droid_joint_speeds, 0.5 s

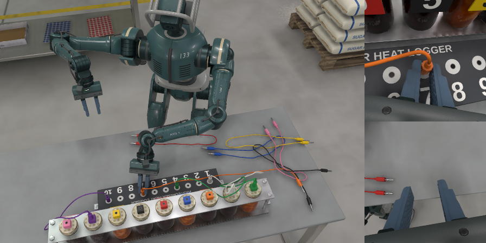R joints 120 67 -97 115 101 -82 21, 447 -258 1045, 35 19 -92, 48 -88 0, 36. L joints 77 6 -78 65 35 -75 66, 671 11 884, 67 6 -74, 9 -100 0, 14. Torso joints 319. Base. Camera 1258 307 2050, -63 -14 -76, -22 98 -1

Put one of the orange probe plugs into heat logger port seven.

[0.00, 0.00, 0.00, 0.00, 0.00, 0.00, 0.00, 0.68, -0.01, -0.01, 0.00, -0.01, 0.00, 0.00, 0.00, 0.68, 0.000, 0.000, 0.000, 0.000]
